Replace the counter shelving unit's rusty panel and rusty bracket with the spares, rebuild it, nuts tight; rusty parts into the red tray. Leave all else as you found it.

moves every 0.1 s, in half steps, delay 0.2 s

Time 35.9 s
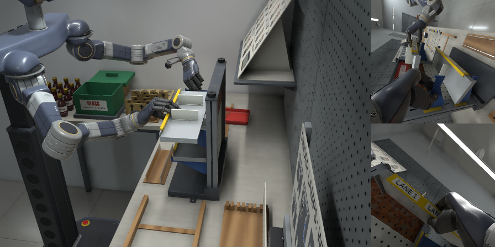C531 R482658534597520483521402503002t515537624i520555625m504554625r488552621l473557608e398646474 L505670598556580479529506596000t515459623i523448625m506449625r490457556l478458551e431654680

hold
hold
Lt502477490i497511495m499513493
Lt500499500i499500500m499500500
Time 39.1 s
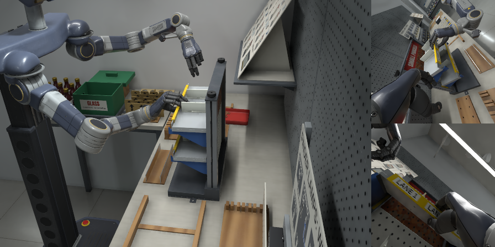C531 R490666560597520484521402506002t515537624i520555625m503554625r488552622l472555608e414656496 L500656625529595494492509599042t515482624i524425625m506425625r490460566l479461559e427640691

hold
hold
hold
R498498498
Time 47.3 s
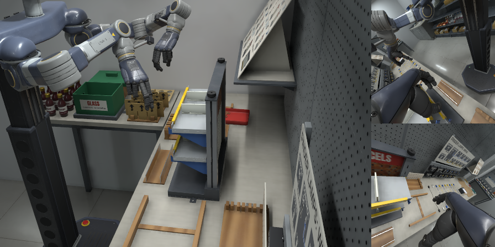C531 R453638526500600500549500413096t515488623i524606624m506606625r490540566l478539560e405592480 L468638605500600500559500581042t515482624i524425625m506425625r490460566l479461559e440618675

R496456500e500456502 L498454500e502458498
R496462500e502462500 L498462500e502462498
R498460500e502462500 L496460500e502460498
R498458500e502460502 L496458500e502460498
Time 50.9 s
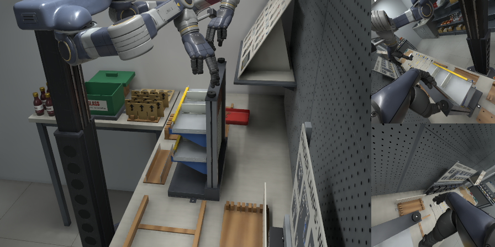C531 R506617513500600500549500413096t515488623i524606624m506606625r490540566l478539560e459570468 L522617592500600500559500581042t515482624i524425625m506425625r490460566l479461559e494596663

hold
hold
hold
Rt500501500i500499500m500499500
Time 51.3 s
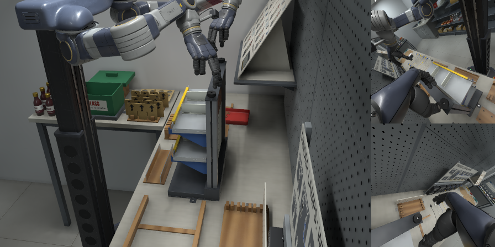C531 R507617513500600500549500413096t515488623i524606624m506606625r490540566l478539560e459570468 L523617592500600500559500581042t515482624i524425625m506425625r490460566l479461559e494596663

R500502502500506500500t500509501i500487501m500491500 L500502500500506500500
R504508502500512500500t500511501i500485501m500488500 L502508502500514500500e507490490
R506514502500520500500t500514501i500487500m500488500e515492517 L504512502500524500500e509478489
R506516504500526500500t500512500i500488500m500488500e514476525 L506514504500530500500e511472483
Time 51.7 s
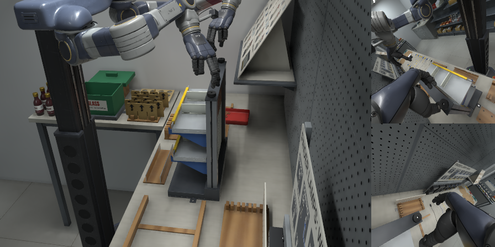C531 R507618514500600500545500411085t515496624i524594625m506598625r490540566l478539560e460570469 L523618592500600500563500578042t515482624i524425625m506425625r490460566l479461559e495595662

R506516506500530500500t500513500i500487500m500488500e518476529 L504516504500534500500e511466479
R506518506500532500500t500513500i500488500m500488500e520480531 L504518506500536500500e512462475
R506518506500532500500t500511500i500495500m500489500e518480533 L506518506500538500500e514462475
R506518504500530500500t500503500i500497500m500495500e518486531 L506518504500536500500e514474469
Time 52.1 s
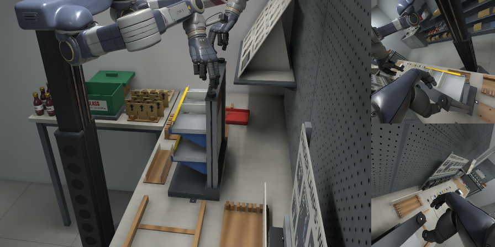C531 R510622515500600500524500403054t515512624i524578625m506583625r490540566l478539560e464565475 L525622593500600500580500559042t515482624i524425625m506425625r490460566l479461559e497588659

R504524502500526500500t500502500m500496500e516500523 L504522502500530500500e512484473
R502530502500520500500t500502500i500497500e513500519 L500528500500524498500e511490481
R498532500500514500500t500513498i499493499m500493498r500501498l501501498e509496517 L498530500500518498500e509500487
R496526500500510498500t500503500i500499500m500498500r499500500l501500500e507502509 L496530502500512500500
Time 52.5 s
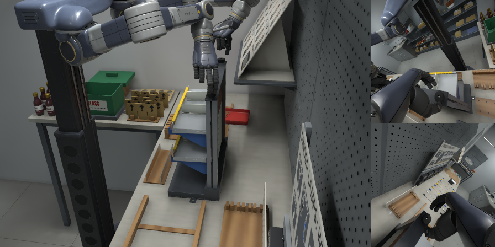C531 R511628515500600500504500400043t515517624i524575625m506576625r490540566l478539560e467564480 L526627594500600500592500539042t515482624i524425625m506425625r490460566l479461559e499583654

R496514500t500498500i500503500m500501500r500500501e506506504 L496520502
R496504500500502500500m500503501r500500501l500500501
Ri500502500
hold
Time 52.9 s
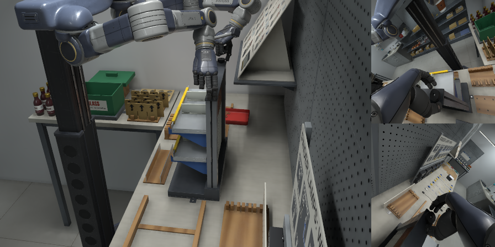C531 R511631515500600500499500400040t515519624i524575625m506574625r490540566l479539560e468564481 L526631594500600500594500534042t515482624i524425625m506425625r490460566l479461559e499585653

R498500500t500504500i500497500m500496500 Lt500495500i500503500m500504500
Rt500505500i500490500m500495500 Lt500494500i500509500m500505500
Rt500505500i500494500m500495500 Lt500494500i500504500m500505500
Rt500504500i500496500m500495500 Lt500495500i499504500m500505500
Rt500503500i500497500m500495500 Lt500496500i499503500m500505500
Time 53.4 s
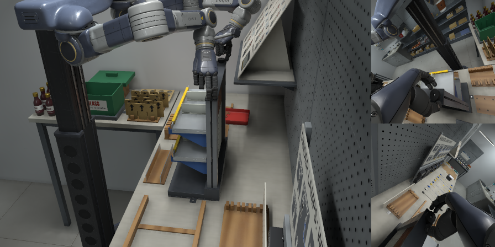C531 R511631515500600500499500400033t515522624i524569625m506571625r490540566l479539560e468564481 L526631594500600500594500534032t515477624i524431625m506429625r490460566l479461559e499585653

Rt500503500 Lt501495499i499502500m500502499
Rt500503499m500498499 Lt502483495i499507498m500506497r500500498l500499498
Rt501514497i499494499m500494498r500500498l500500498 Lt503472490i499512496m499511495r500500497l500500497
Rt502522493i499490497m500490496r500500497 L494498500500502500500t502480493i499508497m500507497r500500497l501500497
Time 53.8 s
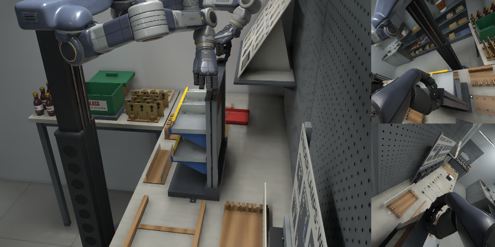C531 R511632515500600500499500400025t515526624i524566625m506566625r490540566l479539560e468564481 L526631594500600500594500534025t515474624i523434625m506434625r490460566l479461559e499585653

Rt502522493i499489496r500500497l501500497 Lt503478492i499509497m500508497r500500497l501499497
Rt502519494i499489497m499491497r500500497 Lt503479493r500500497l501499498
Rt502516496i498491498m499493498r500500497l501501498 Lt503480493m500507497r500500497l500500498
Rt501514496i498493498m499494498r500500497l500500498 Li499508498r500500497l500500498
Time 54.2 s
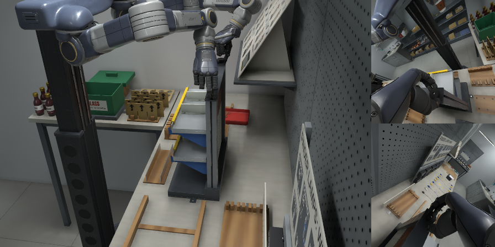C531 R511632516500600500499500400021t515528624i524565625m507564624r490540563l479539557e468564481 L527632594500600500594500533021t515471623i523435624m506435624r490460562l479460555e499585653

Rt501510498i499495499m500496499r500500497l500500498 Lt502482494i499507498m500506498l500500498
Rt501507498i500496499m500497499l500500498 Lt502483495m500505498r500499498l500499498
Rt501505499i500497499m500498499r500501498l500501498 Lt502484495i499506498
R494498500t501504499i500498499m500499499 Lt502485495r499499498l500499499
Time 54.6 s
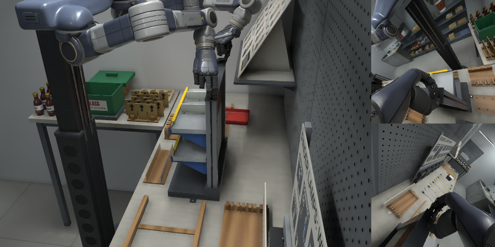C531 R511632515500600500499500400022t515527624i524565625m506563625r490540559l479540554e468564481 L527632594500600500594500533022t515472623i523435624m506435624r491460558l479460553e499585653

Rt501503500r499502500l500501500 Lt502485496i499506499r499499499l500499499
Rm500499500r499501501l500500501 Lt502483495
Rt501508498i499496499m500498499 Lt502480494i499508498m500507498r500498499
Rm500497499r500500499l500500499 Lm500506498
R496498500500474500500t500507498 L494498500500474500500t502479493i499510497m499509497
R496498500500428500500i499495499e473512456 L494498500500428500500t502480494m499508498e472506556
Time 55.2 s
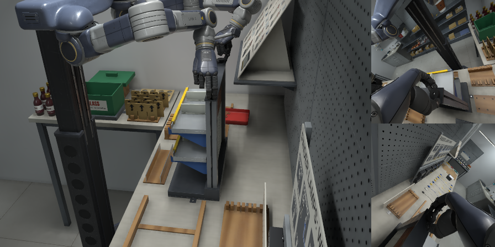C531 R511631516500600500499500400022t515527624i524565625m506564625r490542559l478541553e468564481 L526632594500600500594500533022t515472624i523435625m506435624r490457556l478459551e499585653

R494498502500396500500t500509498i499494499m500496499r500501499e455532427 L494498500500396498500t503481495i499509498
R494498502500386500500t500511498r500501499l500501499e440548414 L494498500500386500500t503482495i499508498m500507498
R496498500500388500500t500510498i499493498r500501498e426554413 L494498500500386500500t503484496i499507499m500506498
R496500500502392500500t499507499i500494499e415570416 L496498500500390500500t503487497i499505499m500504499
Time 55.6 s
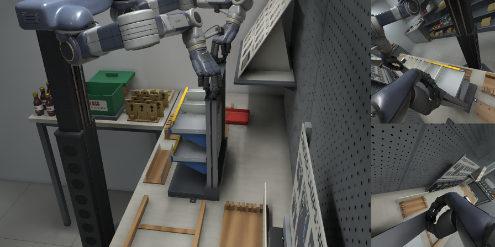C531 R511631516499600500563500422022t516528624i523566626m506564625r490542557l478541552e458569468 L526631594500600501552499585021t514472624i523435625m506435624r490457556l478459551e490585669

R494500500502398498500t499504499i500496499m500498499 L494498500498398498500t504491498i500503499m500502499
R494498500500410498500t499502499r500500501l501499501 L494500500498410498500t504493498i500502499m500501499e451470537
R494500502500418500500i499496499r500499503l501499502 L494500502498418500500t503495499i500501500m500501500e466484524
R496500502502420500500t499500500i499496499m500499500r500499504l501499503e443506476 L494500502498420500500t504494499i499502500r500501501l500500501e479496513
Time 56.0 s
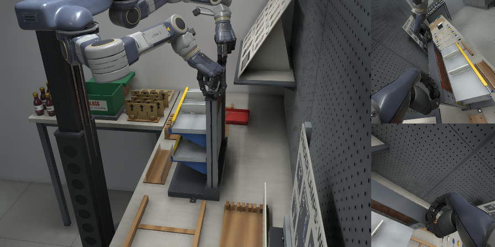C531 R511631515500600499599500487022t516529624i524567626m506565625r490543556l478541552e440581453 L526631594500600501478499598023t514472624i524435625m506434624r490457556l478459551e476578682

R494500502502422500500t499501500i499495499m500498500r500499503e457496485 L494500500500422500500t504491498i499505499m500504499e494506506
R494500502502424500500t500504499i499493498m500496499 L494500500500424498500t504489497i499506498m500506498e508508495
R494500502502422502500t500505499i500494499m500496499r500500499 L494500500500422498500t503491498r500499499e523518485
R494500502502420502500t501504499i500495499m500497499l500500499 L494500500502418500500m500505498l500500499e544540473
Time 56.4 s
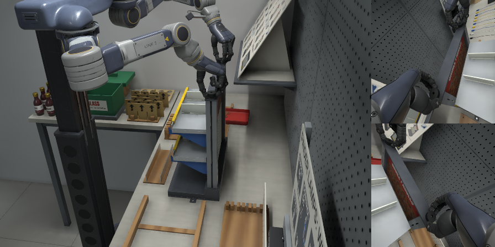C531 R511631515501600499589500545023t515528624i523567626m506565626r490541560l479540554e431583449 L526631594500600500428500569022t514471624i523434625m506434625r490458557l478459552e474578684

R494500502502416502500t501503500i500496499 L496500500502414500500t503490497i499507498m500506498
R492502501502406502500t501502500m500498499 L496500500502406500500t503489497i499508498
R492502501500396502500t500501500r500500501l501500501e574532533 L494498500502396500500t503487497m500506498
R492500501500390502500t501501500i500497500r500500502l501500502e587510544 L494500500502390500500i499509498m500507498
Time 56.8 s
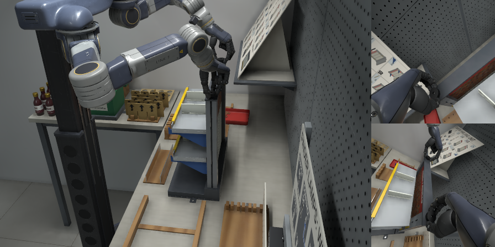C531 R512631515501600500544500590023t515528624i524567626m506565625r490542559l478540554e437595451 L526631594499600500401499511022t515471624i523434625m506434625r490457556l478459551e484580675

R492500501500386502500m501498500r500499503l500499502e596496557 L494500500502388500500e560450388
R492502501498384502500t502501500m501499500l500499502e598488567 L494500502502386500500t502488497i499508498m500506498e540426384
R492502501498384502500i499498499r500500502e591460572 L494500502504384500500t502490497i499506498m500505498e527438390
R492500501498414502500t501501500i500499500r500501500e564446556 L494498500502412500500t501495499i499503500m500502500e515464419
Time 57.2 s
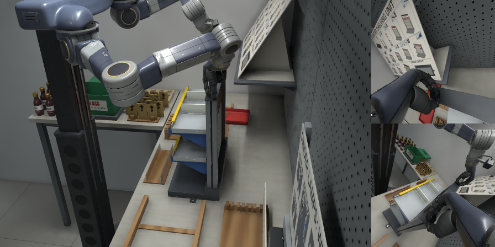C531 R512631516501600500462500592023t514527624i524566626m506565625r490541562l479539556e456595462 L526632594500600499426499433021t516471624i524434625m506435624r490457556l478459551e496569653

R494498502500456502500t499501500i500501500m499500500r500500499l500501499e532458532 L496498500502456500500t499500500i500499500m500499500
R494498502500482502500t499500500i500502500m499502500 L496498502502482500500t500501500i500498500m500498500
R496498502498492500500t499499500i500504500m500503500r500500499e513488513 L494498502500490500500t500502500i500497500m500497500
R496500502498524500500t500498499i500505500m500505500e489488489 L496498502500524500500t500504500i500497500m500496500
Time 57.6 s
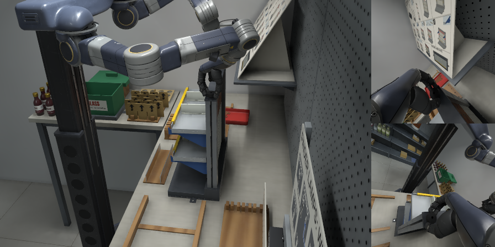C531 R511631515500600501427500569025t515525625i524566626m506565625r490541562l478540556e464587469 L526631594500600500460500408024t515472624i524433625m506434625r490457556l478459551e498564643

R498500502500576500500t500495499i500507500m500506500r500500501l500500501 L498500502500576500500t500506500i500496500m500495500r500502502l501501502e488516555
R496498500500608500500i500504500m500505500r500500502l501499502 L496500502500608500500r500501504l500501503e482548591
R496496500500618498500t501497500l501499503e410514434 L496498500500616500500r500503505l501503504e469552606
R496496502500616498500t501500500r500500502e408506444 L496498502498614500500r500501506l501501505e455562609
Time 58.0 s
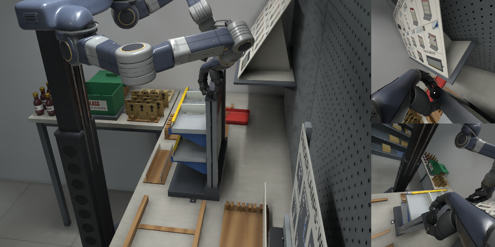C531 R511632515500600499465501594037t514520624i524573626m506572625r490541562l478540557e454585461 L526632594499600500424500436035t515478624i524428625m506428625r490458558l478460552e496568653

R498498502502612498500r500500502l500500502e413480456 L498498502498610500500e443570608
R500498502502604498500 L500498504498602498500r500499503l500500503
R500498502502590498500r500499501 L500498504498590498500r500500502
R498498502502580498500r500499501e462466493 L500498502500580500500r500500502l500500502e455534549
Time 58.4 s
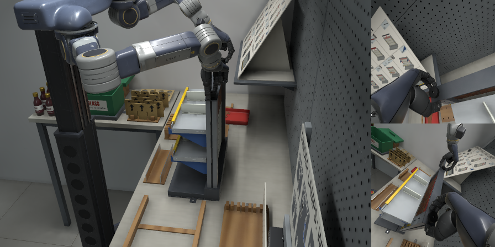C531 R511631515500600499546501589038t515520624i524573626m506573625r490541565l479539559e436582451 L526631594500600500401499513036t515479624i524427625m506428625r490459564l479461558e484581675

R498498502502578498500e476488494 L500500500500576500500
R498498500502576498500e496504500 L500500498498576500500
R500498500500576500500e516520501 L500498500498576500500
R500498502500578500500e536532506 L500498502498578500500
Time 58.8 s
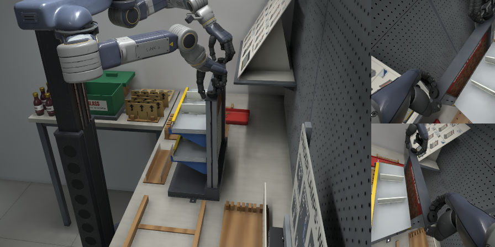C531 R511631515500600500588500548038t515520624i524573626m506573625r490540566l479539559e430578450 L526631594500600501425499567036t515479624i524427625m506428625r490459566l478461559e476588683

R500498502500584500500e551512515 L498500502500582500500e517558483
R500498502500590500500 L498500500500588500500e534566464
R498500500500598500500 L498500500500596500500
R498500500498606500500i500497500m501499500e598468561 L498500502500606500500
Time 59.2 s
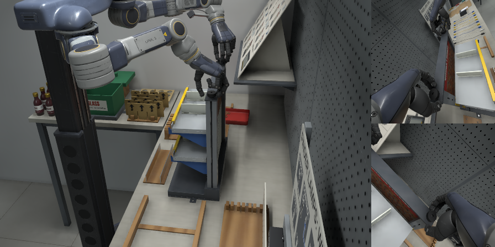C531 R511631516500600501599500487038t515520624i524573626m506573625r490540566l479539559e440579453 L526631594500600500478500598036t515479624i524427625m506428625r490459566l478461559e479600680

R498500500498612500500t500504501i500493500m501495500e603474575 L498500500500612498500t500495500i500505500m500504500
R496500500500614502500m500495500e592458590 L498500500500616498500
R496500500500616502500t500505500i500495500m500495500e576446593 L496498500502618500500i500505500m500504500e566456412
R494498500498618502500t500502500m500499500e560448592 L496498500502616500500t500499500i500501500m500501500e556418412
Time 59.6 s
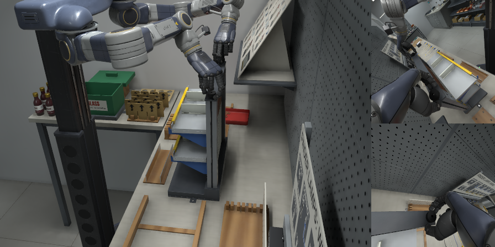C531 R511632516501600501557501418031t515523625i524568626m507569625r490540566l479539559e460572468 L526631594500600499558501582029t515475624i524431625m506431625r490459566l478461559e492601665

R492496499498588502500t500509498i499495499m500496499r500500499l500500499e538464567 L496496498502586498500t500489498i499505499m500505499r500500499l500500499e534420434
R494496500500538502500t500510497i499494498m500495498r500500497l500500498e516486531 L496496498502538498500t501475492i498512497m500511496r500500497l501500497
Rt501510497i499492498m500494498l500500497 Lt503464484i498517494m499516493
R492498499500500500500t500500501i500500499m500499500r500500502l500500501 Lt501473489i499511496m499511495r500500497l501499497
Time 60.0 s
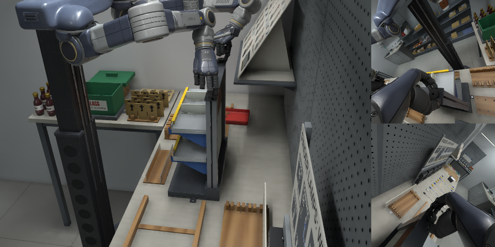C531 R512631516500600500500500400023t515528624i524565626m506567625r490540564l479539558e468564481 L527631594499600499594501534023t517472624i523435625m506434624r490459565l479461558e499588653

Rt500500501i499498500 Lt500478492i499508497m500509496r500500497
Rt500505499i499495499m499497499r500500501l500500501 Lt499482494i499506498m501508497l500500498
R494498498500470500500t501510497i498492498m499494498r500500497l501500497 L494496498502470498500t499485495i499504499m501506498r500500497l500500498e489480521
R494498498500422500500t500507498i499494498m500496498e471514454 L494498500502424498500t498488496i499503499m500504498l500500498e468478562
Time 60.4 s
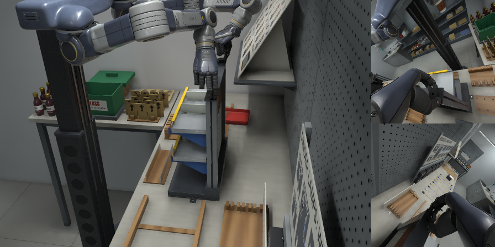C531 R511631516500600500499500400024t515528625i524566626m506567625r490540566l478539559e468564481 L526632594499600500594501534021t517471624i524436624m506434624r490459561l479460555e499588653

R492498499500394500500t499505499i499496499m500498499r500500497e453538423 L494498500502394498500t499493498i499501500m500502499r500499497l500499498
R494498500500386500500t498504499m500499500r500500497l500500498e438552412 L494496500500384498500t500495499i499501500l500499498
R496498500500386500500e424558413 L496496500498386498500t502490497i499503499m499506498r499499498e436504586
R494498500500390500500r499501498l500501498e415570418 L498498500498392498500t503482495i499507498m499510497r499499499l500499499
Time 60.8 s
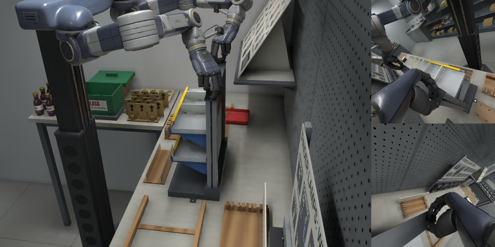C531 R511631516500600500555500416023t517528624i524566626m506566625r491540562l479539556e462567472 L526631594500600501559499580023t514471623i523435625m507432624r491459558l479460553e493585665

R494498500500398498500t498502499i499495499 L500498500498400500500t503479493i499509497m499512496r499499499
R496498500500410498500r499502499 L498498500500410500500t503481493r500499499
R496498500500418500500t498501500i499495499r500501500e434534466 L496498500500418500500t502488497i499505499m500508498r500499499e464466524
R496500500502420500500t498504499i499493498m501496498e441500478 L496498500500422498500i499504499e481490513
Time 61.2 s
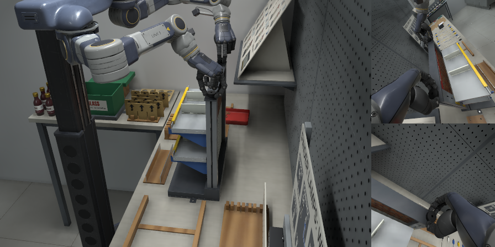C531 R511631515500600499599500488024t515528624i524567626m506567626r490541560l479540554e440581453 L526631594500600501477499597020t515470623i523436624m506433624r490458557l478458551e476579682

R496500502502420500500t499506499i499492498m501495498r500501499e455496485 L498498502500422498500e496508506
R496498500502422498500r500501498l500501499 L498498502498422500500t502487496e508508495
R496498500502422498500l500501498 L498500502500420500500t502484495i499508498m499511496e525518486
R494498500500418500500t500505499i499494499r500501498 L498500502500418500500t502486496m499510497e544538469
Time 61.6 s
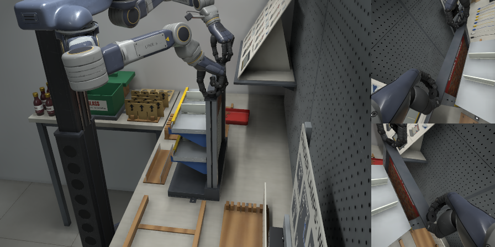C531 R511631515500600500589500546023t514529624i524566626m507567625r490542559l478541553e431584449 L526631594500600500427500568021t516470624i523436625m506433625r490457556l478458551e474578684

R494500502500414500500t500504499i499495499m500496499 L498498502500414500500t501487497i500507499m500510497
R494500502500406500500t500502499m500497499 L498500502500406500500t501488497m500509497
R494500502500396502500t501501500i500496499r500499501l501500501e572532533 L496500502502396500500t501490498i499505499m500507498
R494500502500390502500r500499502l501499502 L494500504500390500500t501492498i499504499m500506498
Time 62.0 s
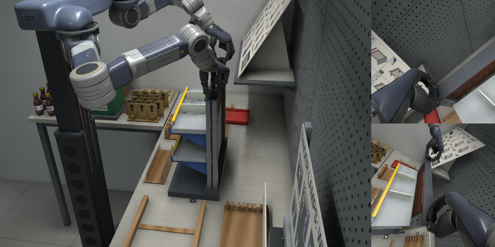C531 R511631515501600499542500591023t514528624i524566626m507567625r490543557l478541552e438595451 L526631594500600500400500509021t516470624i524436625m506433625r490457556l478458551e485580675

R496500502500386500500t501504499r500499502e594496556 L494502504500386502500t500495499i499503499m500505499e555448389
R496500502500384500500 L492502503502384502500t500498499i500502499m500504499e538422384
R494498502500386500500t500505499m500497500e588456570 L492500503502386502500i500501499m500503499r500500501l500500501e525438391
R494498504498418500500t500502500i500499500m500499500e559446554 L492500501500416502500t500499500i500501500m500502500e513466427
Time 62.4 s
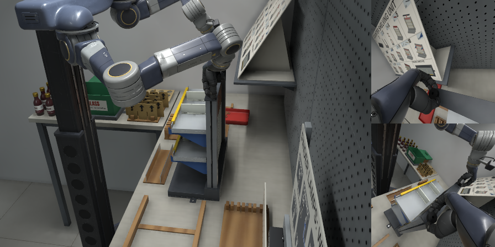C531 R511631515500600500459500591023t515527624i524564626m507566625r490542559l479540554e457595462 L527631594501600500428500431022t516471624i524435625m507432625r490457556l478458551e496569652

R496498504498460500500t500500501i500501500m500501500e528462530 L492498501500460502500t499500500i499501500m500500499r500500499l500500499e506488464
R494498504498484500500t500499500i500502500m500503500 L490498503500484502500t500501500i499499500m500499499r500500499l500500499e505502486
R494498502500492500500t499498500i500504500m500504500e509486511 L490500501500492502500t500503500i500498500m500497500e505504492
R496498502500530500500t499497499i500505500m500505500e485490485 L494502500498528502500t499504500i500497500m500496500e497504518
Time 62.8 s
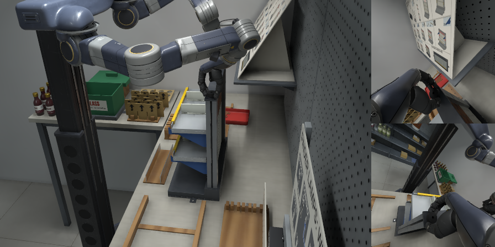C531 R511631515500600500427500568026t515525625i524565625m507567625r490542559l479540554e464587469 L526631594501600501461501408024t517472624i524433625m507432625r490457556l478458551e498564642

R498500502498582500500t500496500i500507500m500504500r500500502l500500502 L498502500498580502500t499506500i500495500m500496500r500502502l501502502e486516561
R496500500500610500500t500497500r500498503l500500503 L496500502500610502500i499495500r500502506l501502503e478538591
R496496500502616498500r500498503 L494498502500616500500t499503500i499497500l501502506e467556606
R498496502500614498500r500499503 L496498502498612500500e455564607
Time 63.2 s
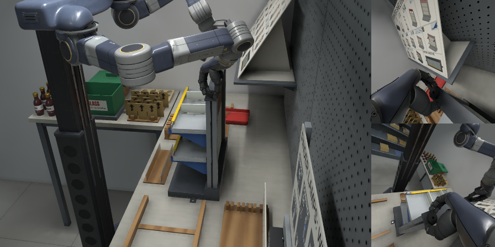C531 R511632515500600499467500594036t515521625i524572626m507572625r490541561l479540555e454586460 L526631594499600500422500437035t516478624i524428626m507427625r490459559l478460553e495568654

R498496502500612498500l500500502e415484458 L498498502498608500500r500500502e443568606
R500498502502602498500r500500502 L502498502498600498500r500500502l500500502
R500498502502590498500r500500502 L502500502498590498500r500500502
R498498500502582498500l500499501e462466493 L500500502498582500500r500500502l500500502
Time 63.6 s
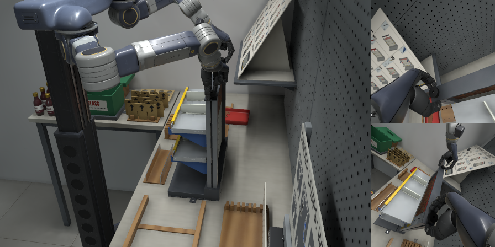C531 R511631515500600499547501588037t515520625i524573626m507572625r490540564l478540558e435582451 L526631594500600501401500514037t515479624i523427626m507427625r490459563l479461558e484581675

R498498500502578498500e478492495 L500498500498578500500r500500502
R498498502500576498500e496510496 L498498500498576500500
R498498502500578500500l501500501e518524501 L498500500498576500500
R498498502500582500500e538532507 L500500500500580500500
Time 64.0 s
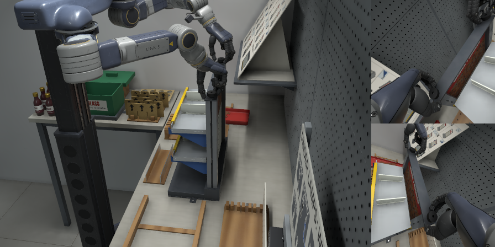C531 R511631515500600500589500546037t515520625i524573626m507572625r490540566l478539559e430578450 L526631594500600501427500568037t515479624i523427626m507427625r490459565l478461559e476589684

R500498500500586500500 L500498500500586500500e526562474
R500500500500590500500 L498500500500590500500e539568458
R500500500500598500500 L498502502500598500500
R498498500500608500500t500503500i500497500m500498500 L498500502500606500500t500498500i500503500m500502500
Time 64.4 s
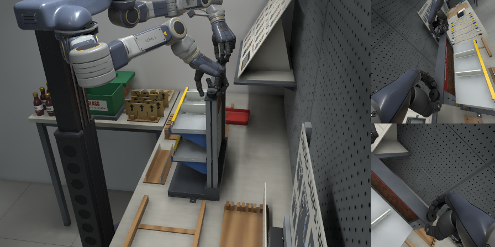C531 R511631515500600501599500484037t515520625i524573626m507572625r490540566l479539560e440578453 L526631594500600500482500598037t515479624i523427626m507427625r490459566l478461560e480601679

R498498500498614500500t500506500i500494500m500495500e605476579 L498498500500612500500t500496500i500505500m500504500e567486424
R496500500498616502500e590452590 L498498500502616500500i501505500m500504500
R496500500500616502500t500505500i500495500m500495500e572444593 L496500500502618498500t500497501i500505500m500504501e564444414
R494498500500614502500t501508498i499496499m499497499l500500499e554452588 L496500498502614498500t499501500i500501500m500501500e552414415
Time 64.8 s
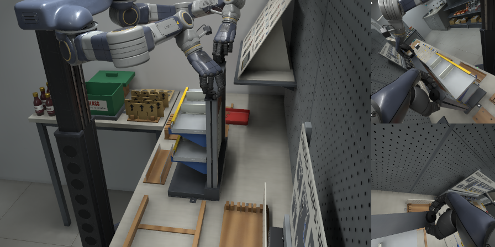C531 R511631516501600501554500416028t515525625i524568626m507568625r490540566l479539560e461571469 L526631594500600500561500579030t516476624i523431626m507430625r490459566l478461560e493600664

R492496499498578502500t502516495i499492497m499493497r500500498l500500497e532470558 L496496498502576498500t500492498i499504499m499503499r500500499l501500499e532428440
R494496500498532502500t502517495i499492497m499493497r500500497e514488527 L496496500502530500500t501478493i499512497m499511496r500500497l501500497
Ri499490498m500493498r500500497l500500497 Lt503467488i498517495m499515494
R494496500500500500500t502517495i498490498m500493498r500500497 Lt502470489r500500497l501500497
